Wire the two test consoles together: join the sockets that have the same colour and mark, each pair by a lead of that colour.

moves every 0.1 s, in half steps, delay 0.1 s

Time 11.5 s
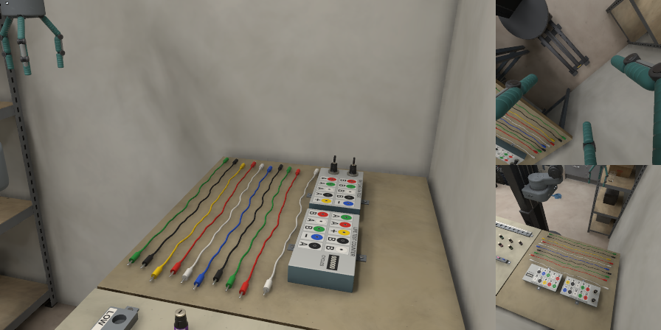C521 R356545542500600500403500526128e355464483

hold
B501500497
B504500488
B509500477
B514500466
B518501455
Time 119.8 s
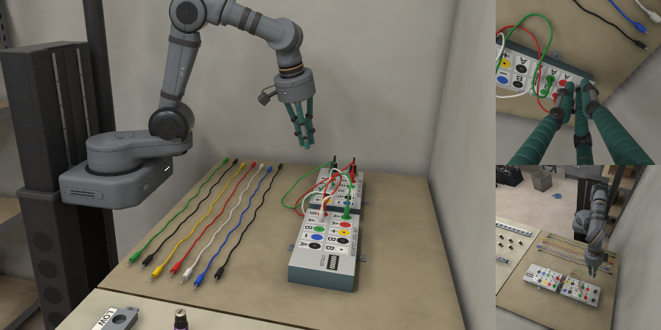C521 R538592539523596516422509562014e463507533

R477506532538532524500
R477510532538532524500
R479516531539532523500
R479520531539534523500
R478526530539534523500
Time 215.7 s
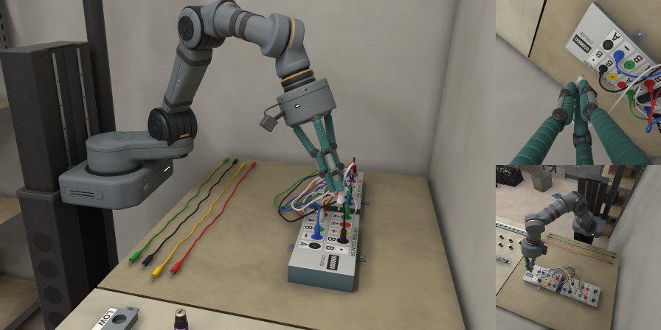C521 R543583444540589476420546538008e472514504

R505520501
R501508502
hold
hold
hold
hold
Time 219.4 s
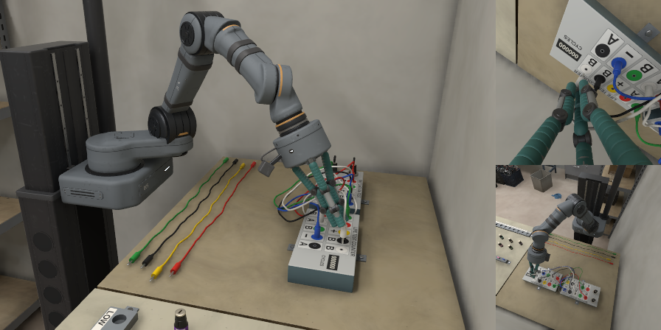C521 R544602444546586476426552542008e474517503

R500518500
R500514500
hold
hold
hold
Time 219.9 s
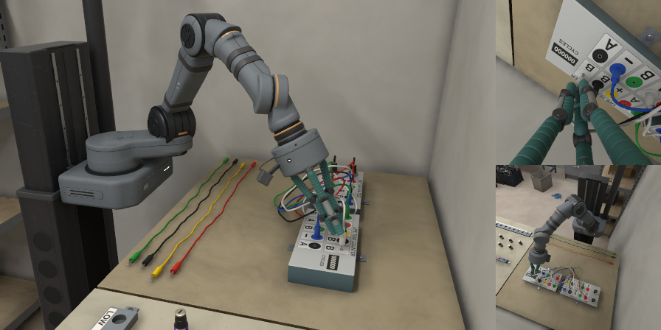C521 R544606444547585476426552542008e474518502

hold
hold
R500506500
R500510500
R501518502
R501526502
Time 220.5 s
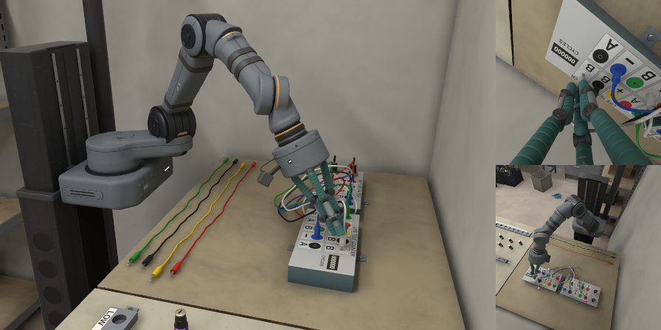C521 R544606444547585476426553542008e474518502

R501530502
R499534503
R501536502
R501536502
R502530503
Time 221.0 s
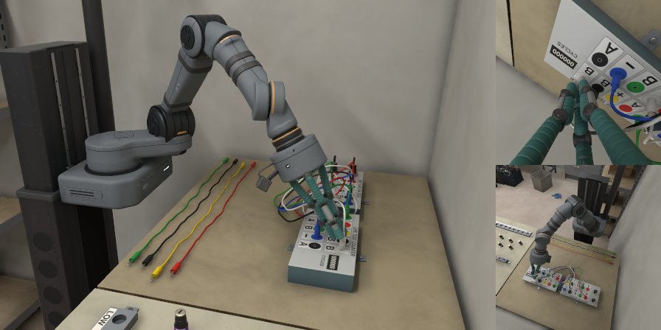C521 R544608444548584474427555541008e475519502

R502520503
R502512503
R502506503
R501500502
R501498502
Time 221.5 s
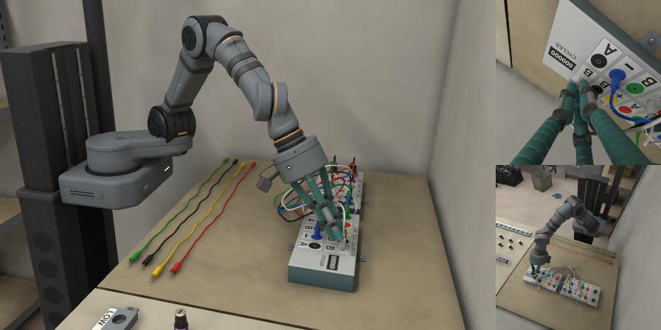C521 R544609444547585475426553542008e475519501

hold
hold
hold
hold
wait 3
R503498501500500500510
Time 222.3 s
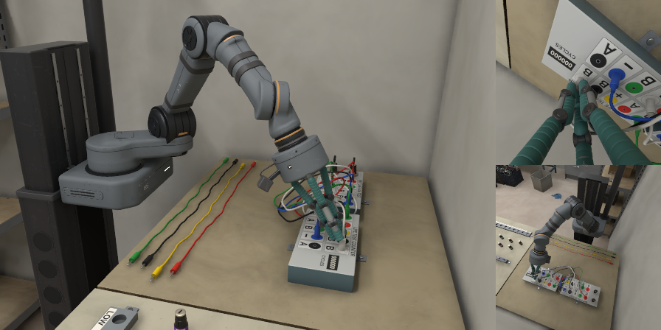C521 R544609444546586476426552542007e475519501

R503498501500500500506
hold
hold
hold
R498502501
hold
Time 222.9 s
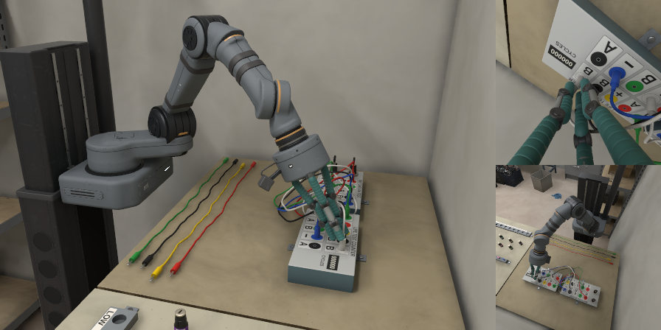C521 R544609444546586476426552542014e475519501

hold
R500498500
R495488503
R487472506
R471450510498496504500
R457436514496492509500
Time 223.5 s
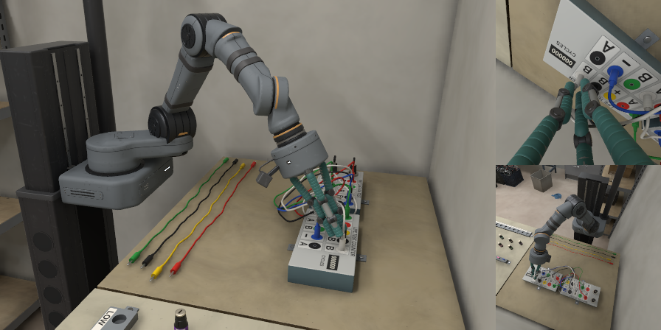C521 R543606445546585476426552542014e473518503

R444446512491480524500
R434464507485470537500
R431474502484466543500
R432478504482466544500
R432484504482464544500
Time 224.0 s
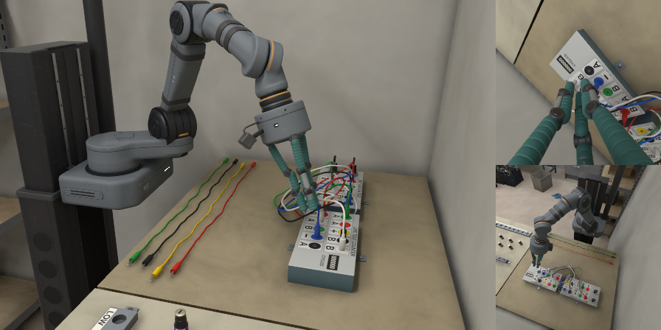C521 R528593447530592475409536521014e467511509

R435486504482464544500e500498523
R435492504482466544500
R434496507480466545500
R436500506481464546500
R435506504483464545500
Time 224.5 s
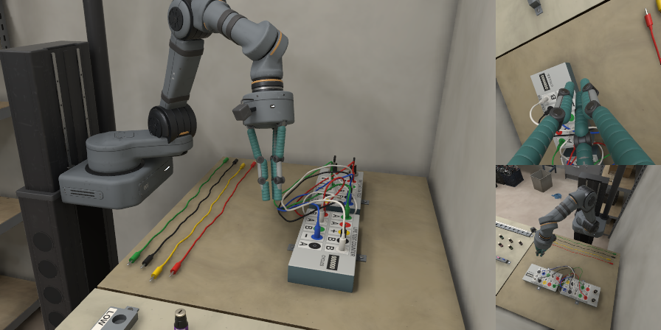C521 R509590449504593464401498485014e465510516

R436512506482464544500
R436518506482466544500
R437526508482466544500
R439532507482466544500
R437538508482464544500
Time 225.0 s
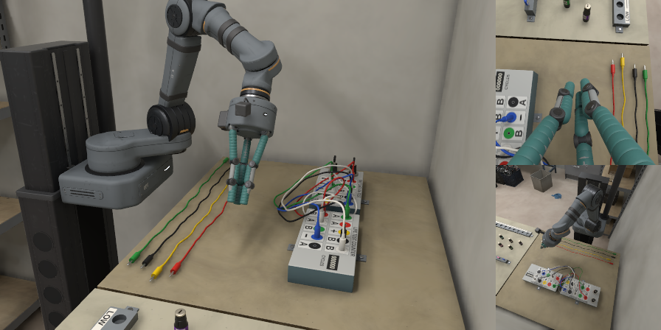C521 R492594450483583446420457459014e463509524

R437546508482464544500
R438554509482466544500
R441560510482466544500
R443560511483466541500e530542496
R450556509484470535500e526554493
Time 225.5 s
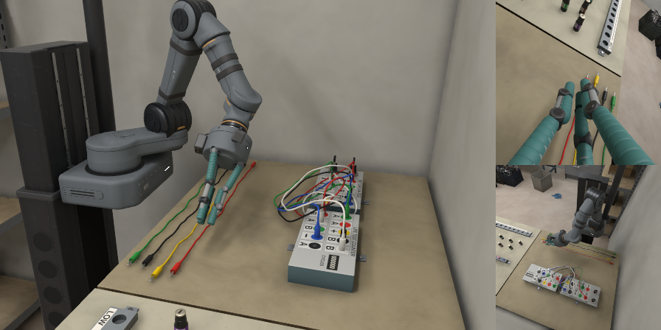C521 R475606452475562426460424449014e466512527

R461542509489478525500e519544489
R477528505494486518500
R488514500
hold
hold
